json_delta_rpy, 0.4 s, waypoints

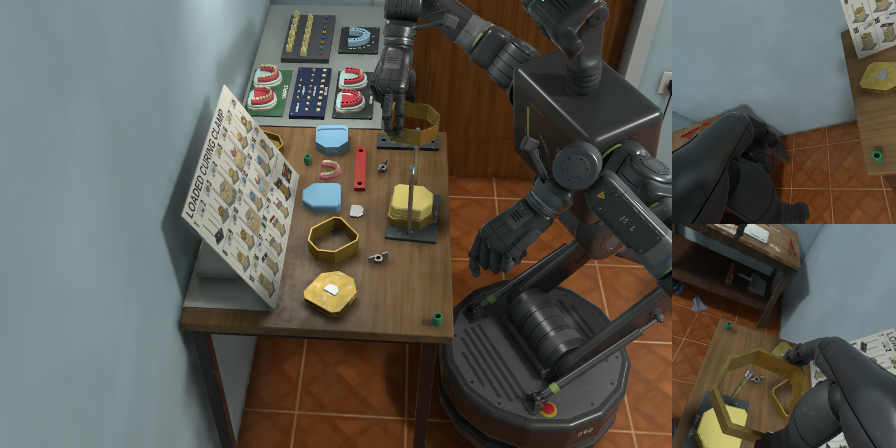R 382 -122 286, -10 12 -99, 69 73 2, 88, tips 15 -2 125, 24 100 126, 6 101 126, -10 42 56, -22 42 51. L 401 289 263, 1 0 -100, -100 0 -1, 40, tips 15 -9 125, 15 -85 125, 6 -44 74, -10 -41 67, -21 -39 60. Base. Camera 947 1007 1219, -24 -67 -70, -93 37 -3

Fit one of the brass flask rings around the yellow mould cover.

{"right": {"position": {"x": -5.9, "y": -1.1, "z": -157.7}, "rotation": {"roll": 0.2, "pitch": 0.1, "yaw": 5.0}, "grip": 0.76, "thumb": {"thumb_x": 2.0, "thumb_y": 41.3, "thumb_z": -3.1}, "index": {"index_x": -1.5, "index_y": -21.1, "index_z": 2.4}, "middle": {"middle_x": 0.2, "middle_y": -21.4, "middle_z": -0.9}, "ring": {"ring_x": -0.5, "ring_y": -0.5, "ring_z": 0.6}, "little": {"little_x": 0.4, "little_y": 0.0, "little_z": -0.1}}, "left": {"position": {"x": 0.4, "y": -0.5, "z": -0.1}, "thumb": {"thumb_x": -0.1, "thumb_y": -0.1, "thumb_z": 0.0}, "index": {"index_x": 0.0, "index_y": -0.4, "index_z": 0.0}, "middle": {"middle_x": 0.0, "middle_y": 0.0, "middle_z": 0.1}, "ring": {"ring_x": 0.0, "ring_y": -0.1, "ring_z": 0.0}, "little": {"little_x": 0.3, "little_y": 0.1, "little_z": 0.0}}, "base": {"forward": 0.1, "left": 0.0, "turn_left": 0.0}}
